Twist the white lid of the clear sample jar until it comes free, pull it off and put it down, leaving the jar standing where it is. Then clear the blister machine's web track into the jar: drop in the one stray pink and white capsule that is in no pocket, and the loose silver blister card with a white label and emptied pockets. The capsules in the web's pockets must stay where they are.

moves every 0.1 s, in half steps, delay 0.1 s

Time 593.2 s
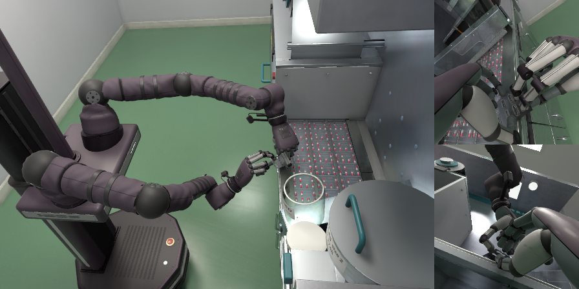C544 R531714444595500530500400500011t515529639i524555640m506556640r491532570l478532562e437674376 L540715444510599503473500596024t515485622i515431623m507463565r491464557l477465552e450670514

Rt500504500i500495500m500496500
Rt500504500i500495500m500496500
Rt500499500i500495500m500496500
Ri499500500m500495500
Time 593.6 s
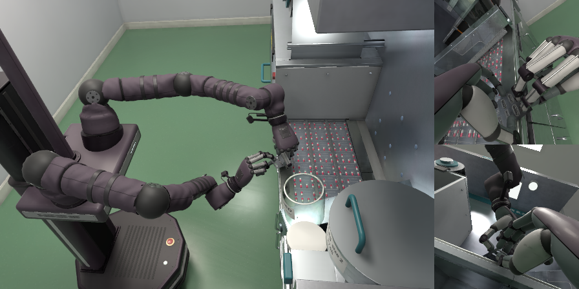C544 R531714444595500530500400500003t515532640i524550641m506551641r491532570l478532562e437674376 L540715444510599503473500596024t515485622i515431623m507463565r491464557l477465552e450670514

Rt501506498i499498499m500499499r500500499
Rt501513496i499497498m500499498r500500496l500501497
Rt502517495i499494497m500497497
Rt501514496m500495497r500500496l500500497
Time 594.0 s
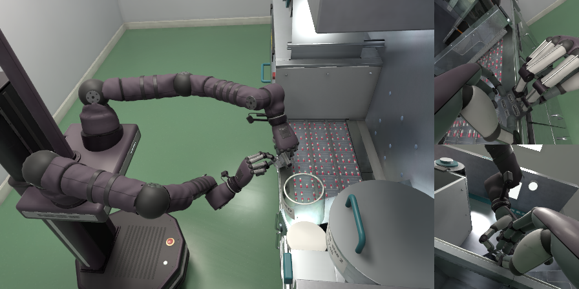C544 R531714444595500530500400500002t515533639i524549641m506550640r491532569l478532562e437674376 L540715444510599503473500596024t515485622i515431623m507463565r491464557l477465552e450670514

R498498500t501512497i498493497r500501496l500501497
hold
Rr500501497l500501497
Rr500501497l500501497
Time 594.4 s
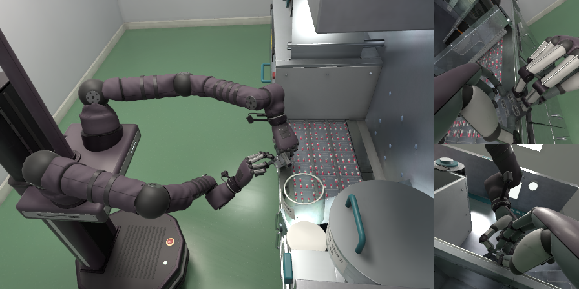C544 R531714444595500530500400500001t515534639i524550641m506550640r491533563l478533557e437674376 L540715444510599503473500596024t515485622i515431623m507463565r491464557l477465552e450670514

hold
Rr500501497l500501497 Lt499496499i501504499
Lt499499500i500501500
Rr500501497l500501498 Lt500501500i500499500
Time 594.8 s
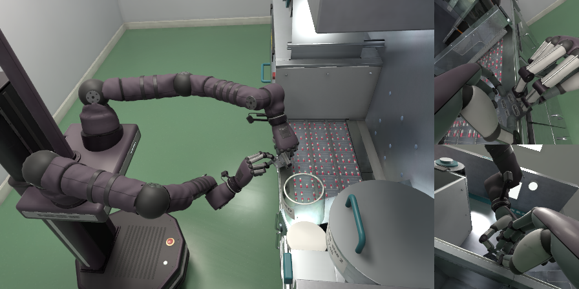C544 R531714444595500530500400500001t515534639i524550641m506550640r491534560l478534554e437674376 L540715444510599503473500596024t515485622i515431623m507463565r491464557l477465552e450670514

Lt499503501i500497500
Lt502506503i500494503
Lt500506504i500494504m500502506r500502505l500502505
Lm500501507r500502506l501503506
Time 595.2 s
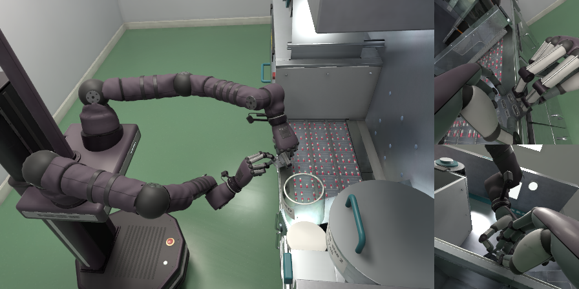C544 R531714444595500530500400500001t515534639i524550641m506550640r491535558l478535552e437674376 L540715444510599503473500596030t516489624i515426624m507463565r491464558l477465552e450670514

Lm500500509r500501508l501503507
Lm500500508r500501507l500501506
Lm500501507r500502506
L498496500l500500503
